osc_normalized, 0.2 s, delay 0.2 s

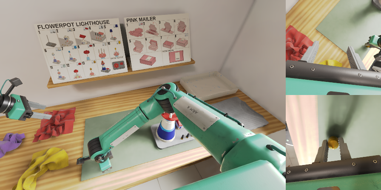R 404 109 810, 0 0 -100, 97 25 0, 25. L 594 318 1103, 28 -50 -82, -87 -50 0, 68. Base. Head -15 44. Camera 135 -18 1553, 70 -19 -69, -26 -97 0

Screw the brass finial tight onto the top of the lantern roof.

[0.014, -0.123, 0.226, -0.005, -0.001, 0.178, 1.00, 0.000, 0.000, 0.000, 0.000, 0.000, 0.000, -0.24, 0.000, 0.000, 0.000, 0.000, 0.000]
